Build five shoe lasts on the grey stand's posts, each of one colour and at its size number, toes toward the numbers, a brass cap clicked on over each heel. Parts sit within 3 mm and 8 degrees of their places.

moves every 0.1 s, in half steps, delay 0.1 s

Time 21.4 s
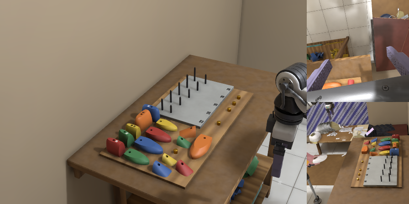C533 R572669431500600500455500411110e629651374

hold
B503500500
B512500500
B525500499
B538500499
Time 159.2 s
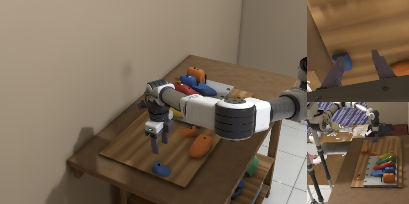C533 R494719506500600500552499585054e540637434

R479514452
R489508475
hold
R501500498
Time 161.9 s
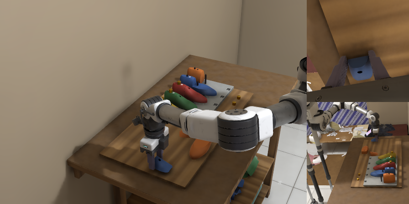C533 R491728500500600500552500586042e542643430

R534470595e468488549
R535474597
R537478598
R538480599
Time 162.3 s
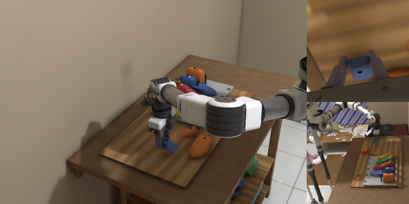C533 R499721520500600500552500586042e536640440

R537480601
R536480600
R536482600
R537484601
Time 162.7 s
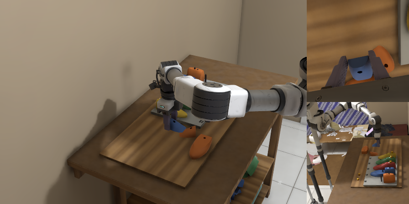C533 R506717542500600500552500586042e529638455

R537486601
R537486601
R537486601
R538486599
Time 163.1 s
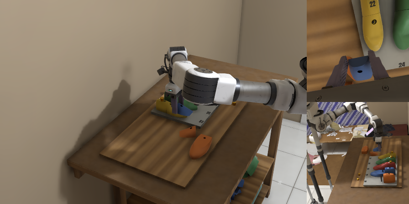C533 R514714564501600500552500586041e525637475

R538488599
R537490601
R535490602
R536492600
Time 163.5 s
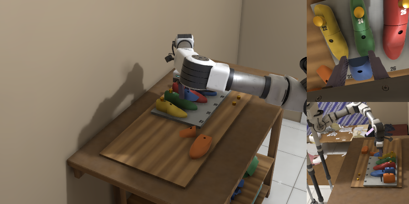C533 R522712586501600500552500586041e524638495

R537492601
R537494601
R538498599
R537502594
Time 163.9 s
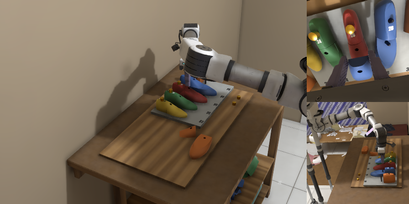C533 R530710609501600500552500586041e529640517

R525506574
R517510548
R508510523
hold
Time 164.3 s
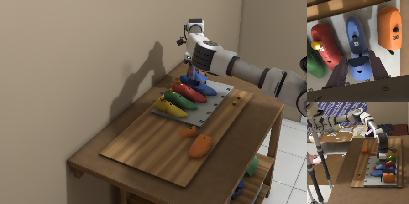C533 R535712623501600500552500586041e536643533

hold
R498498499
hold
hold
R500508500502500501500
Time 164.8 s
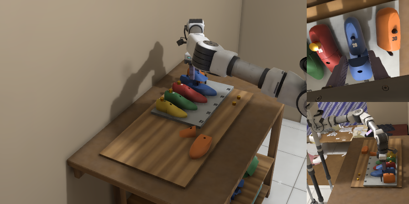C533 R535712623501600500552499586041e537643533

R500516500503500504500
R500522500503500504500
R500522500
R498520499
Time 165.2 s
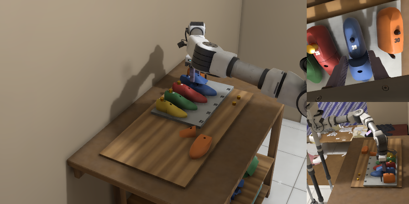C533 R535715623499600502552499585041e536644533

R498518499
R500522500
R500524500
R500518500
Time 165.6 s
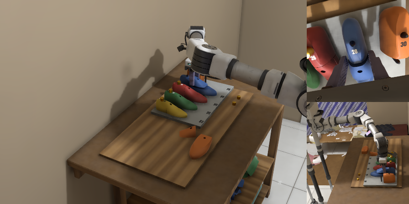C533 R535720623498600502552499586041e536647533

R500510500
hold
hold
R500500500
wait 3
R500500500500500500514
R500500500500500500511
hold
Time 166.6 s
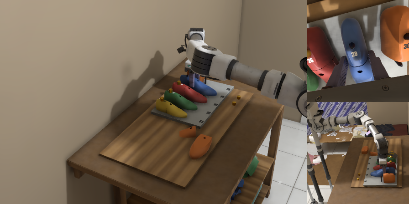C533 R535721623499600502552499586041e536648533

hold
hold
hold
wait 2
R500478500
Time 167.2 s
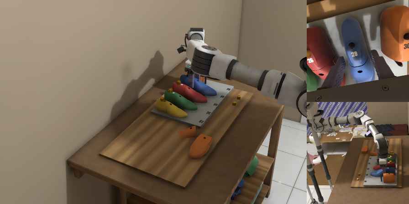C533 R535721623499600502552499586052e536648533

R501456498500500500474
R508448493
R519454486502500501500
R543470469503500504500
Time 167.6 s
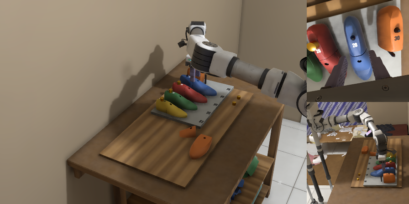C533 R536713622498600502552499586036e536644532

R567488450503500506500
R581502442503500506500
R584510439503500506500
R584516439503500506500
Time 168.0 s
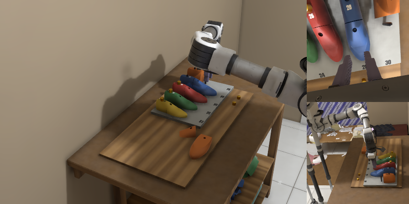C533 R551710612494600505552499585026e533636524

R584520439503500506500
R582526440503500506500
R574530445503500506500
R555532460502500505500
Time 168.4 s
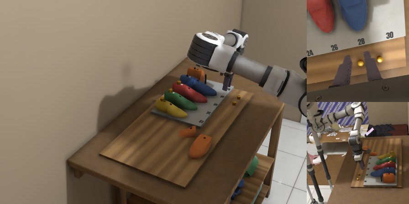C533 R569715599488599508552499585026e533631520

R534530476501500503500
R516518488
R505506496
hold
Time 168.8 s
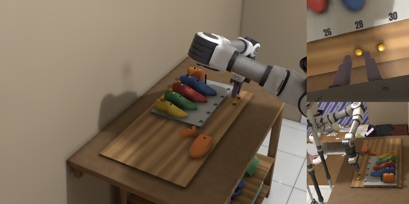C533 R575720594486599509552500586026e533631521

hold
R500512500
R500524500
R500536500
R499542502
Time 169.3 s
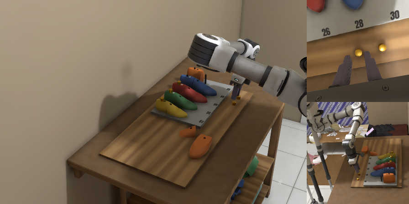C533 R575723594486599509552500586026e533633522

R500538500
R500526500
R500512500
hold
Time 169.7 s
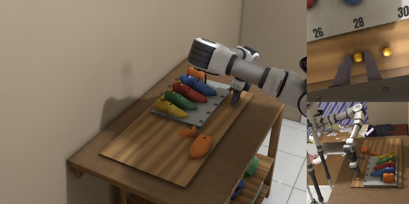C533 R575731594486599509552500586026e533637524

hold
R500500500500500500481
hold
hold
hold
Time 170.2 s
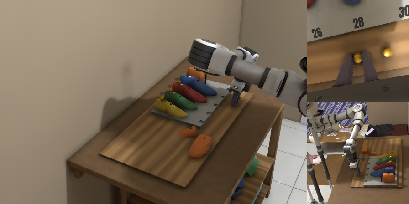C533 R575731594486599509552500586015e533638524

hold
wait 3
R499478502
R493454505
R473438519
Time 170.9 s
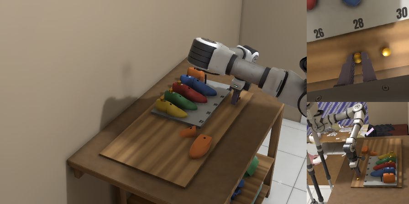C533 R575728595486599509552500585015e533637524

R450432536
R434438548
R424450554
R418462560
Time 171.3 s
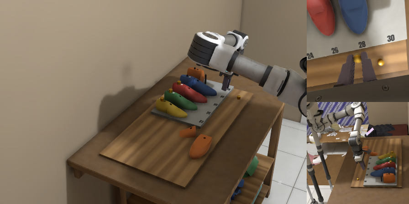C533 R564714603486599509552500586015e533631521

R415472562
R413480561
R413484561
R415488562
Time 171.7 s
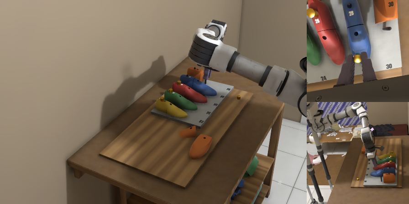C533 R545708616487599508552500586015e534633524

R418496560
R435504546
R456508530
R477506517
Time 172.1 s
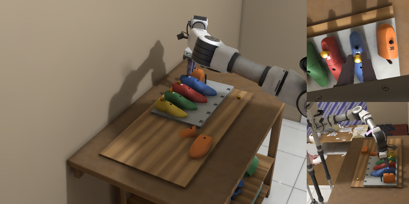C533 R529708627486599508552500586015e537638532

hold
hold
hold
R500506500
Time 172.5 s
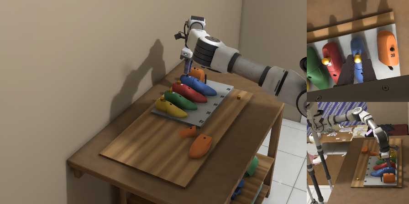C533 R527708628486599509552500586015e538640534

R500512500
R500516500
R500516500
R500514500
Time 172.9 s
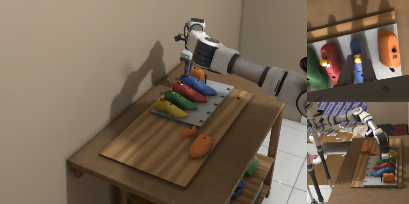C533 R527711628486599509552500586015e537641534

R502512501
R500512500
R500514500
R500516500
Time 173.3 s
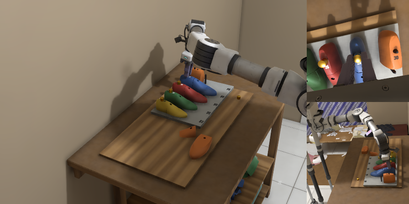C533 R527712628485598509552500586015e537642534

hold
hold
R500506500
R500498500
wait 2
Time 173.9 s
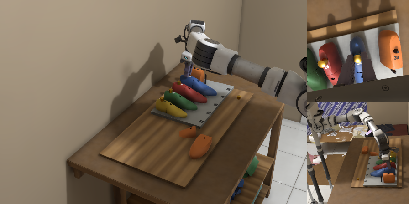C533 R527712628486599509552500586015e537642534

R500496500500500500514
R500496500500500500509
hold
hold
R500500500
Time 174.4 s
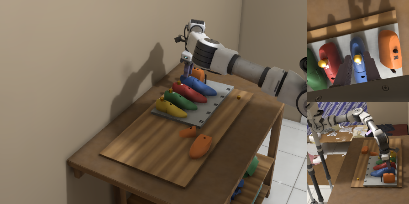C533 R527712628486599509552500586024e537642534

hold
hold
hold
R501482498
R500464491500504500540
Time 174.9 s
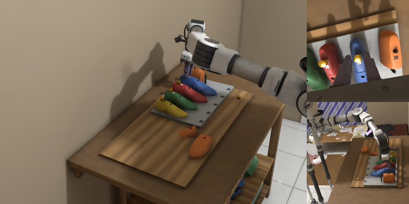C533 R527712628486599509552500586024e537642534

R502470460499518497540
R505488425497534496540
R507500401497544496540
R508504392496550495540
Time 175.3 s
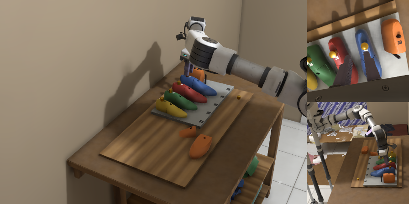C533 R528707619488599510563500578028e533637524

R509510386493552496500
R509514386493550496500
R509516386495550497500
R509516386495552497500
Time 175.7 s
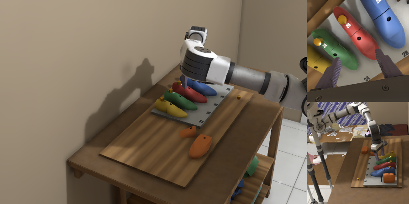C533 R530708596494599510587500550068e526635501

R509516386493552496500
R509516386492550498500
R509518386492550498500
R507520385494550499500
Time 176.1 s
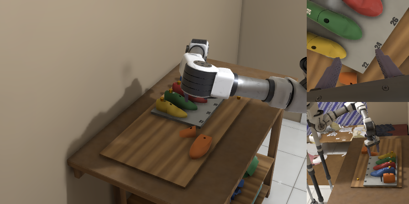C533 R532712571498600508599501514068e525636479

R506520387494550499500
R506520387493550501500
R507522389493550501500
R507524394493546501500
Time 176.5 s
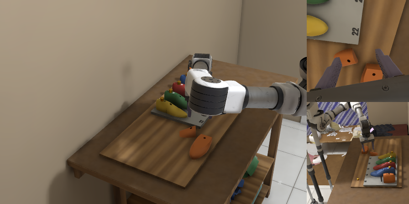C533 R534716546500600504597501476068e529636457

R506522416495536502500
R503518445497526501500
R501510473
R500504491498504499500
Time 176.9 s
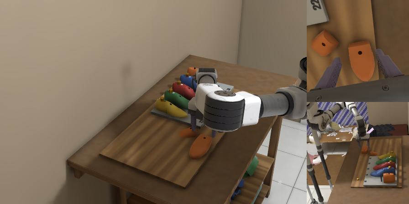C533 R536720528500600501586501450068e536637442

hold
hold
R500512500
R500526500
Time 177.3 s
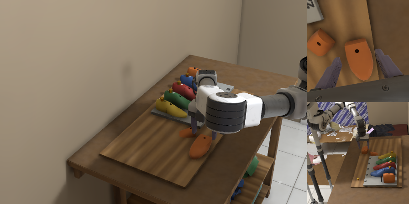C533 R536721527500600500585500448068e536637441

R502538501
R500542500e491530509
R500536500
R500526500
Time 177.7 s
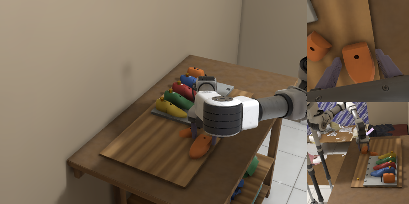C533 R536728527500600500585500448068e534641442

hold
hold
R500500500499500502477
hold
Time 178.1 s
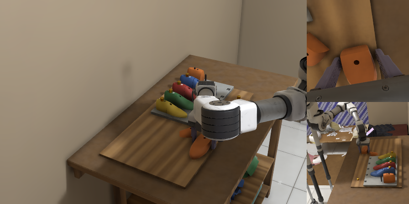C533 R536732527500600500586500448068e534644442

hold
hold
hold
hold
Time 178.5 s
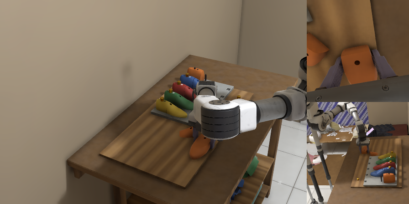C533 R536732527499600500585500448055e534643443

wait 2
R501478503
R502456508500496500500
R506438531500486500500
R508428555500476500500
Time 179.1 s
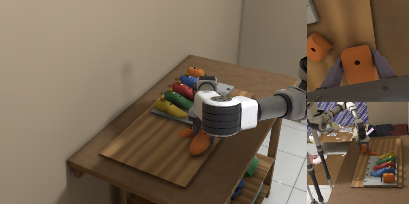C533 R536726529499600500587500451055e534641443

R510436572500470500500
R511452582500466500500
R513466587500464500500
R513474587500464500500
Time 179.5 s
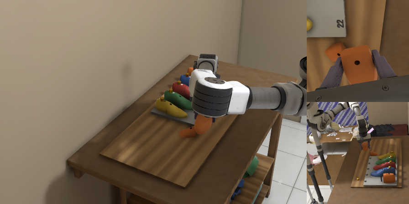C533 R538713545500600499596500472055e530635456

R511480586500464500500
R513482587500464500500
R513486587502464501500
R513490587502464501500
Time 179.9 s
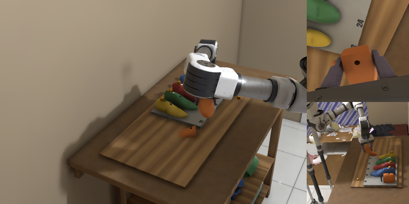C533 R541709564500600499600500500055e526632476

R511492586500464500500
R513492587500462500500
R513494587502462501500
R512496585502464501500
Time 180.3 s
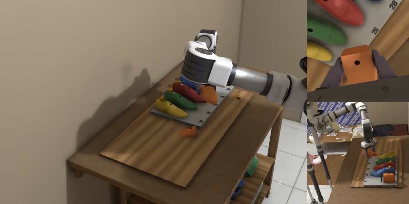C533 R543707583501600499596499528055e526632495

R512498585500464500500
R513498587500464500500
R513500587502464501500
R513502587502464501500
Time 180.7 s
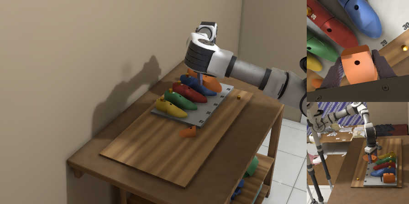C533 R546707602501600499585499553055e530633513

R513504587500464500500
R511504586500464500500
R511506586502464501500
R511510582502464501500
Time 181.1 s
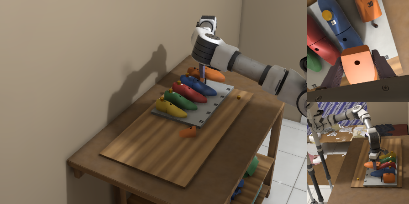C533 R548708621502600499567499574055e537636531

R510512568502470501500
R507510550502480501500
R502506524500490500500
R499502506
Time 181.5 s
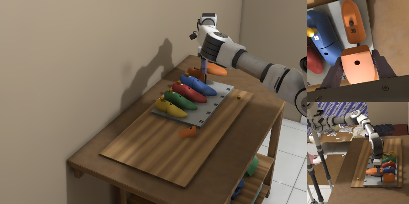C533 R550710635501600500551499586055e546641545

R498500499
hold
R500500500
R500508500
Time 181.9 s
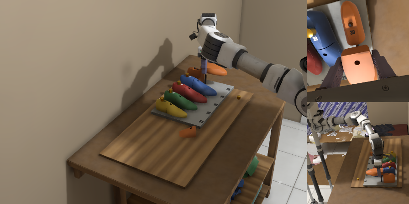C533 R550710635501600500551499586055e546641545

R500518500
R500522500
R500522500
R500520500
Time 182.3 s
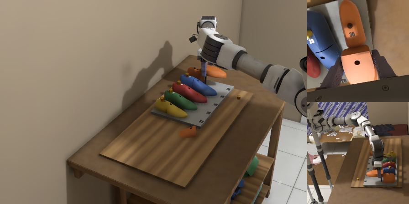C533 R550714635501600500551499586055e546643546

R500518500
R500522500
R500526500
R500532500
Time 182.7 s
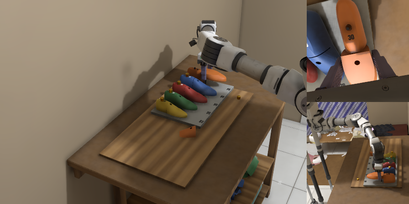C533 R550719635502600500551499586055e546646546

R498534499
R500532500
R500526500
R500518500
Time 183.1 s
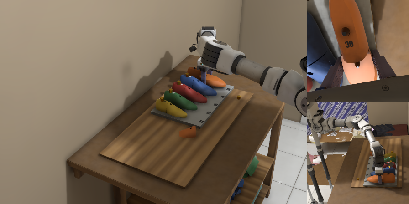C533 R550726635501600500551499586055e546649547

R500510500
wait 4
R500502500500500500514
R500502500500500500507
hold
